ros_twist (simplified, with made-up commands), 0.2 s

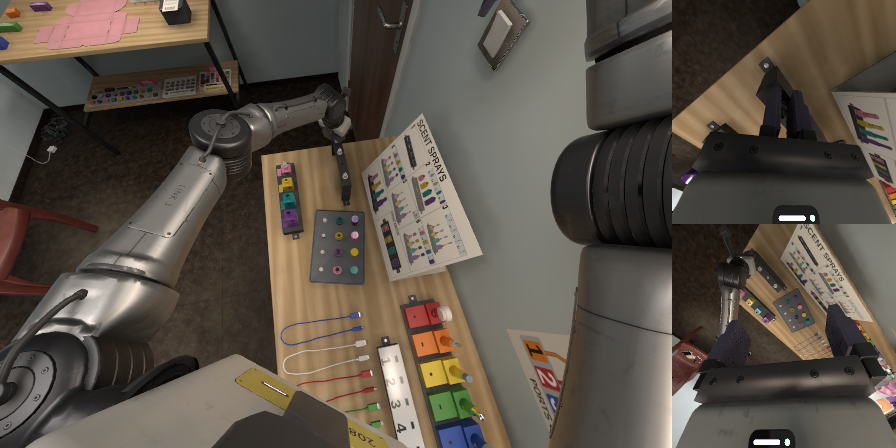R 640 44 591, 22 10 -97, 0 -99 -10, 94. L 739 245 129, 29 -5 -96, -19 -98 0, 11. Base. Head 24 69. Camera 211 23 750, 33 15 -93, 40 -91 0

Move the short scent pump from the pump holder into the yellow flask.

right_twist: {linear: {x: 0.000, y: 0.000, z: 0.000}, angular: {x: 0.00, y: 0.00, z: 0.00}}
right_gripper: {position: 0.094}
left_twist: {linear: {x: 0.000, y: 0.000, z: 0.000}, angular: {x: 0.00, y: 0.00, z: 0.00}}
left_gripper: {position: 0.000}
cmd_vel: {linear: {x: 0.000, y: 0.000}, angular: {z: 0.00}}
head: {pan: 0.00, tilt: 0.00}
